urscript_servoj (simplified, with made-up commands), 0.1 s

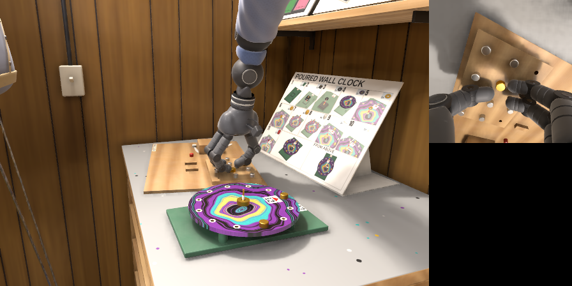R joints 88 25 -112 102 -58 0 -26, 687 9 28, -8 20 -98, -98 -20 3, 19, tips 0 -21 158, 15 20 160, -15 19 160. Torso joints 772. Camera 384 -804 337, 29 92 -27, 95 -30 0
servoj([1.5372, 0.4298, -1.9584, 1.7758, -1.0067, 0.0074, -0.4521])
rq_move(223)
set_thumb([0.000, -0.021, 0.158])
set_index([0.015, 0.020, 0.160])
set_middle([-0.015, 0.019, 0.160])
set_torso([0.772])

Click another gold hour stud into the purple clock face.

servoj([1.5343, 0.4317, -1.9590, 1.7762, -1.0028, 0.0020, -0.4536])
rq_move(224)
set_thumb([0.000, -0.022, 0.158])
